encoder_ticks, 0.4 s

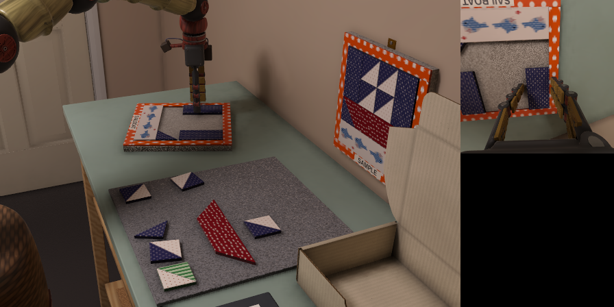R joints -38 49 13 49 1 65 56, 665 505 51, 3 5 -100, 31 95 6, 63. Torso joints 119. Base. Camera 271 -937 653, 29 84 -46, 95 -32 0
1615,2605,2197,2606,2062,2788,2682,63,119,0,0,2048

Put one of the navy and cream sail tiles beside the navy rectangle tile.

1644,2401,2293,2798,2056,2573,2718,63,119,0,0,2048
